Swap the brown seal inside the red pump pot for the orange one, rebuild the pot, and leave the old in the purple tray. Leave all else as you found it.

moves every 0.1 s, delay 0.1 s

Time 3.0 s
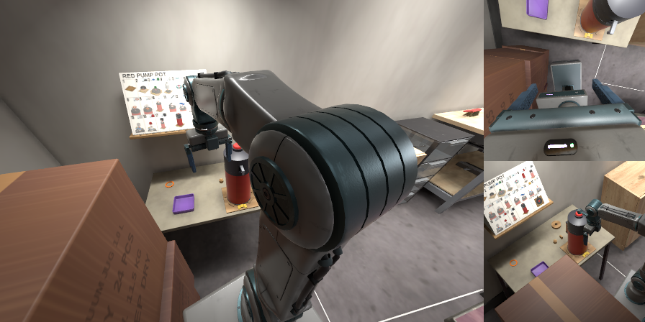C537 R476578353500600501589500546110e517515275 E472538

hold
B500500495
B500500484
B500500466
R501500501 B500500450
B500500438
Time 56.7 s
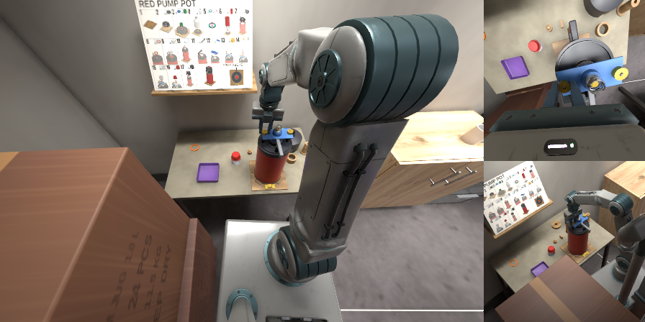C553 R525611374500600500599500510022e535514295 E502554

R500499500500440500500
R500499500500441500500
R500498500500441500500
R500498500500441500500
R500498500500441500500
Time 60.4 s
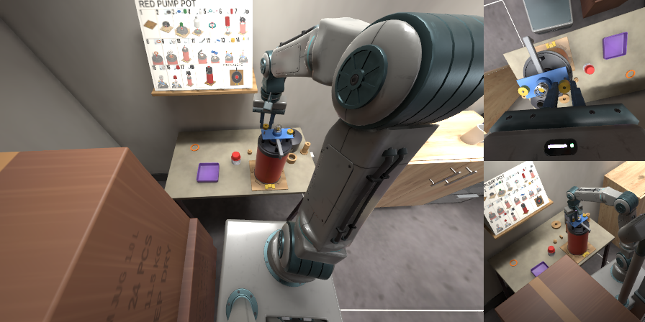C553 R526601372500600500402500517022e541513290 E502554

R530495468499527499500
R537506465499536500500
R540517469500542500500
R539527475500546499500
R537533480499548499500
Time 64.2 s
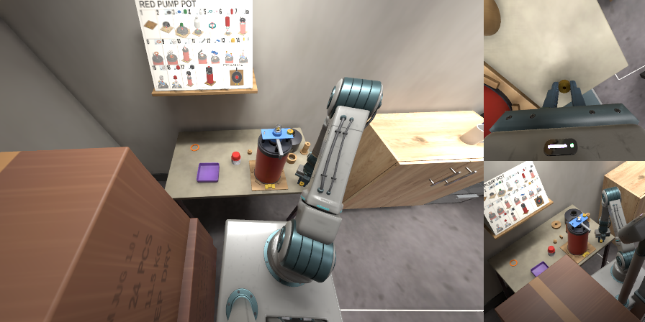C553 R584694357500600500585500448022e569551339 E502554

hold
hold
hold
R500500500500500500513
hold
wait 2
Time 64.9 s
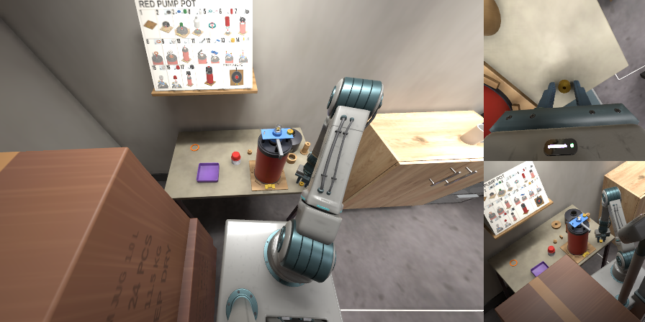C553 R585694357500600500585500448035e569551339 E502554

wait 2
R500487500
R500474500
R500460499
R499452498
R498446497
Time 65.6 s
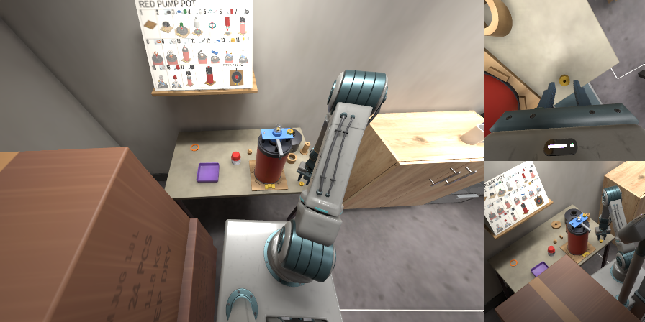C553 R585682357500600500585500448035e561539331 E502554

R497445495
R496446492
R495447489499501499500
R492448485499506499500
R489448484499513500500
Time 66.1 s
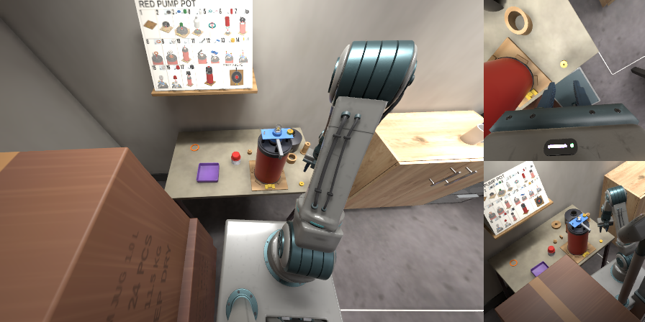C553 R582653353501600500585500447035e548521311 E502554

R486450481499524500500
R484452480500534500500
R481453481500542500500
R479453484500546500500
R477455490499548500500
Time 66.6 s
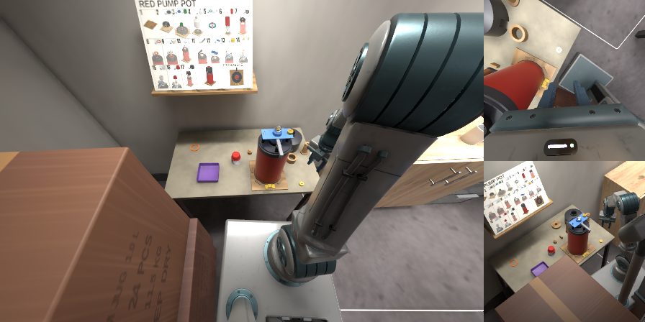C553 R574627343500600501544501410035e542511281 E502554

R477456497499549500500
R478458507499549500500
R478460516500549500500
R479464525500548500500
R480468533500548500500
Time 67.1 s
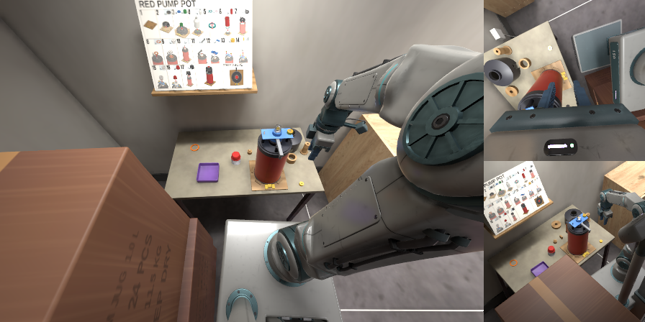C553 R562605345500600500459500409035e544510268 E502554

R481475542500547500500
R482483547500546500500
R484494549500541500500
R487504547500534500500
R492514534500523500500
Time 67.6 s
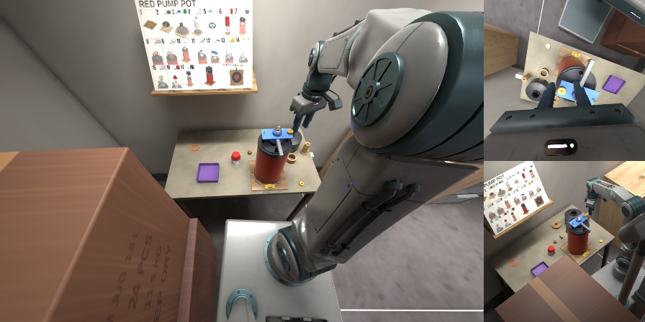C553 R553595368500600499406500466035e537512288 E502554

R496522519501513500500
R499525507
R500523501
R500515500500500500500
hold
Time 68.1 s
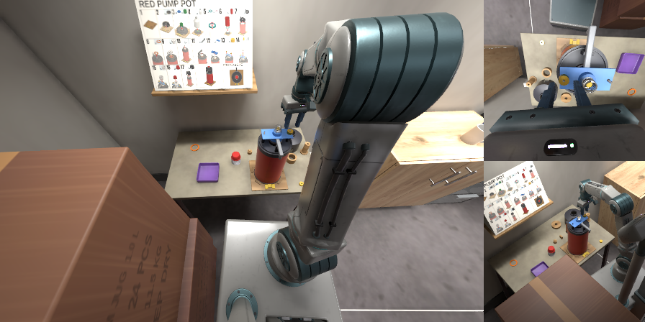C553 R551606375500600500401500483035e535515296 E502554

hold
hold
R501506500
R501512499
R500514499
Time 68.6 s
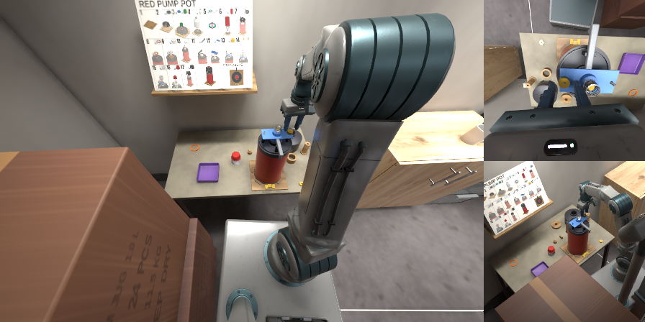C553 R552609375500600500401500483035e535515297 E502554

R500511500
R500506500
hold
R500500500
R500500500501500500482
hold
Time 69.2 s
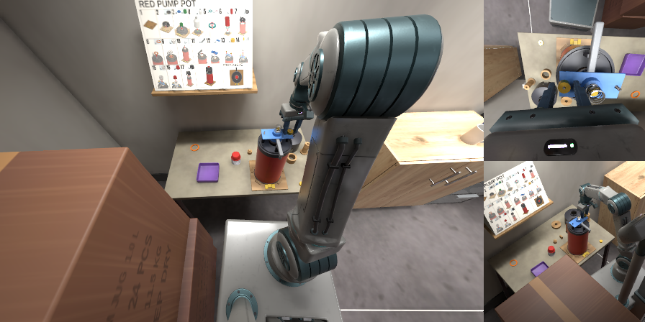C553 R552612375500600500401500483035e535515298 E502554

hold
hold
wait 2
R500500500499476501500
R500500500499451501500
R500500500500440501500
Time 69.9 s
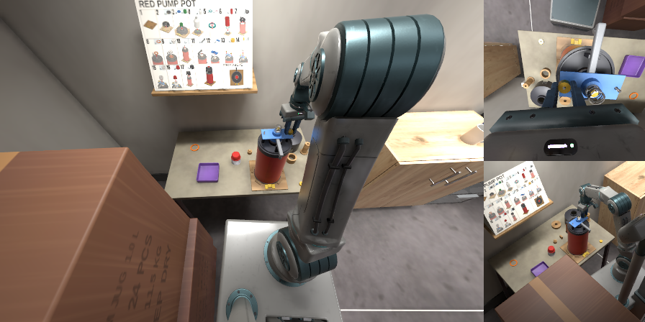C553 R552612375500600500408500461023e536515298 E502554

R500499500501440501500
R500499500500439501500
R500499500500439501500
R500499500500439501500
R500499500500440501500
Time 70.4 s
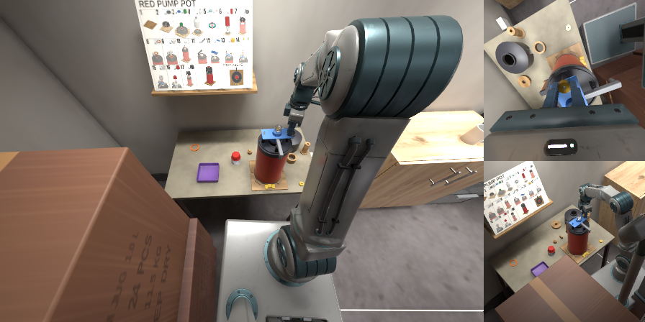C553 R552612375500600500493500400022e539515297 E502554

R500499500500440501500
R500499500500439501500
R500499500500439501500
R500499500500439501500
R500499500500440501500
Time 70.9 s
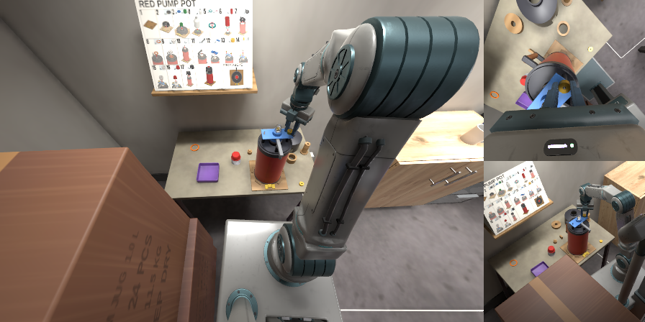C553 R552612375500600500586500449022e542515297 E502554

R500499500501440501500
R500499499501439501500
R500499499500439501500
R500499500500440501500
R500499500500440501500
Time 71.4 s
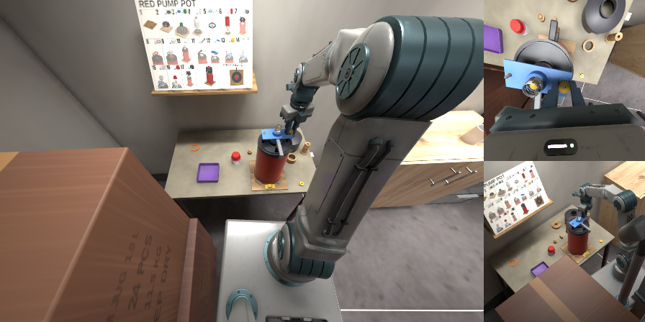C553 R552612375500600500585500553022e544515297 E502554

R500499500500439501500
R500499500500439501500
R500499499500439501500
R500499499500440501500
R500499500501440501500
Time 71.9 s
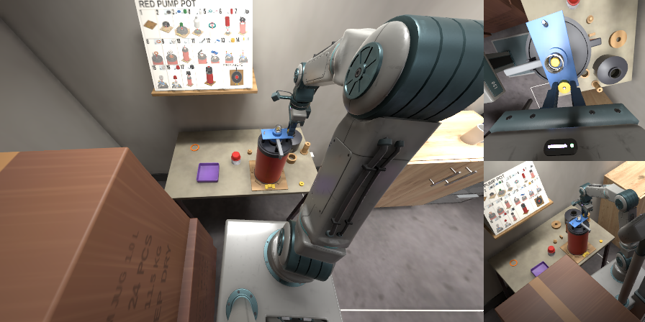C553 R552612375500600500491500600022e547515296 E502554

R500499500501439501500
R500499500501439501500
R500499500501444500510
R500499500500464500507
R500499500500486501500
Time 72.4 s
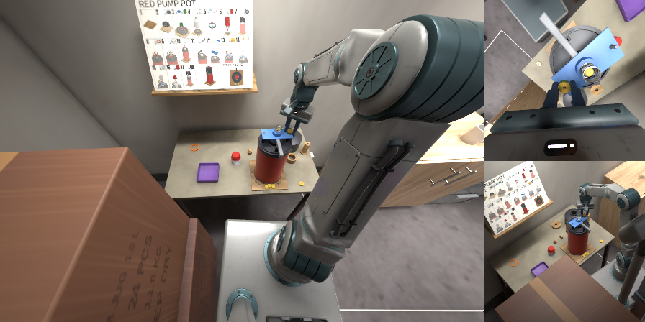C553 R552612375501600500410501543032e549515296 E502554

hold
R500500499500504500500
R499500499500524500500
R499500500500546500500
R500500500500557499500
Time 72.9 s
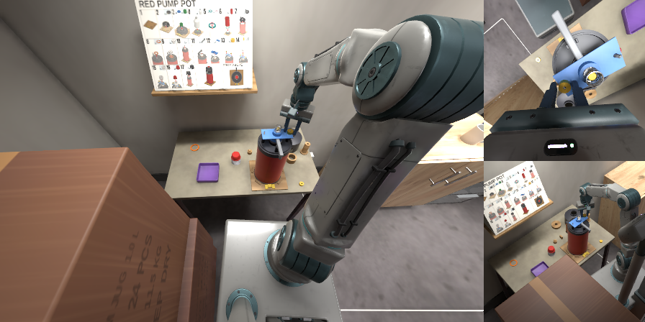C553 R551612375500600500418500558029e549515296 E502554

R500500500500559499500
R500500500500559500500
R500500500500559500500
R501500500499559500500
R500500500499559500500
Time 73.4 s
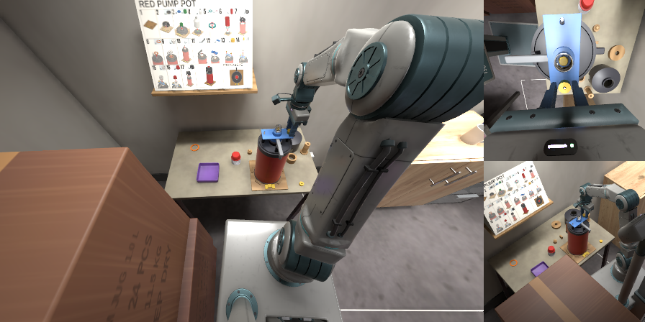C553 R551612375500600500511500599029e546515296 E502554

R500500500499559500500
R500500500500559499500
R500500500500559499500
R500500500500559500500
R500500500499559500500
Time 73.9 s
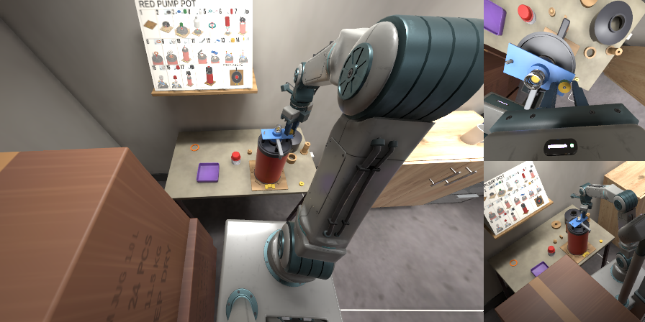C553 R552612375500600500593500537029e543515296 E502554

R500500500499559500500
R500500500500559500500
R501500500500559499500
R500500500500559499500
R500500500500559500500
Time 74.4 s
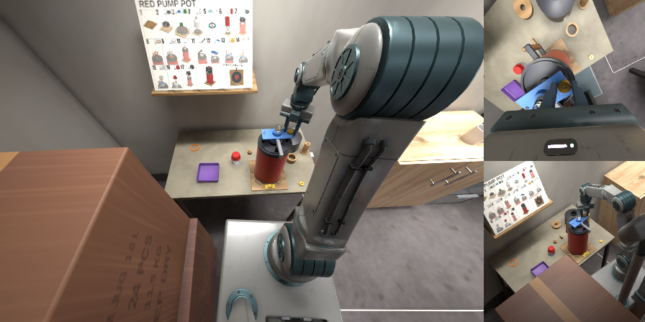C553 R552612375500600500577500436029e541515297 E502554

R500500500500559500500
R500500500500559500500
R500500500500559500500
R500500500500559500500
R500500500500559500500
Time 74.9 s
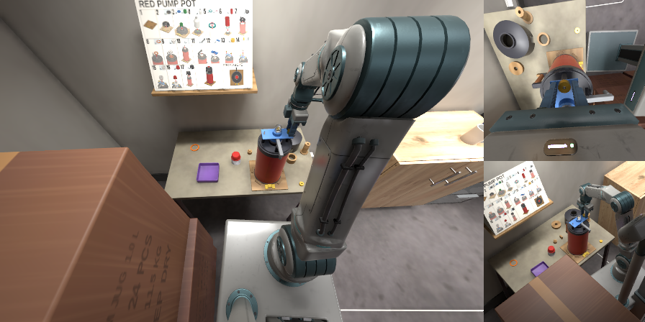C553 R552612375500600500481500402029e538515297 E502554

R500500500499559499500
R500500500499559499500
R500499500500555500488
R500499500501535500500
R500500500500514500500
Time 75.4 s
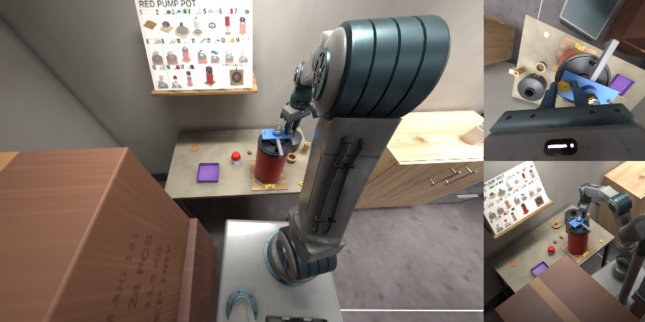C553 R552612375500600500406500465023e535515298 E502554

R500500500
hold
hold
R500500500500476500500
R500500500500452500500
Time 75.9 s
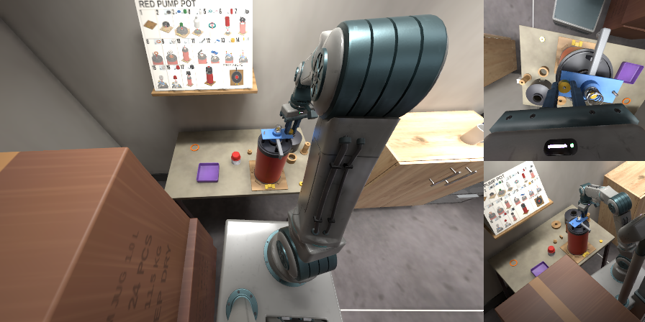C553 R552612375500600500409500459023e536515298 E502554

R500500500501441500500
R500500500501441501500
R500500500500441501500
R500500500500441500500
R500500499500441500500
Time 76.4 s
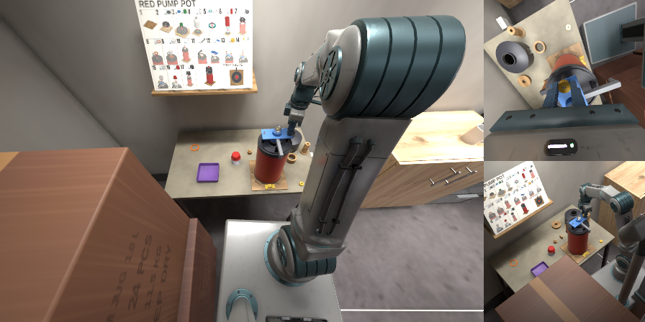C553 R552612375500600500493500400023e539515297 E502554

R500500500500441500500
R500500500500441500500
R500500500500441501500
R500500499500441501500
R500500500500441500500
